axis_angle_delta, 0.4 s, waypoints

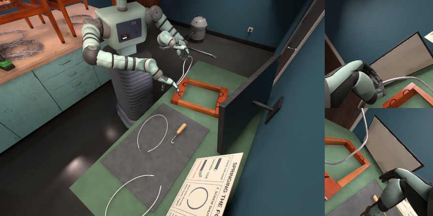R 581 -20 186, 17 10 -98, 84 51 20, 81, tips 13 -11 103, 17 89 104, 3 90 106. L 506 166 296, 61 7 -79, -70 -43 -57, 0, tips 14 -32 92, 16 -43 93, 5 -38 52. Base. Camera 1111 -488 834, -52 40 -76, 60 80 1

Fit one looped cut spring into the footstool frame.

right position: 0.1 -0.2 -0.1; rotation: 0.83 0.56 0.00 0.2; thumb: 0.0 0.1 0.0; index: -0.1 0.0 0.0; middle: 0.0 0.0 0.0
left position: 0.1 -0.2 0.0; rotation: 0.83 0.56 0.05 0.2; thumb: 0.4 -2.5 -2.0; index: 0.6 2.2 -2.2; middle: 0.0 0.1 0.1
base: -2.3 3.6 -1.2
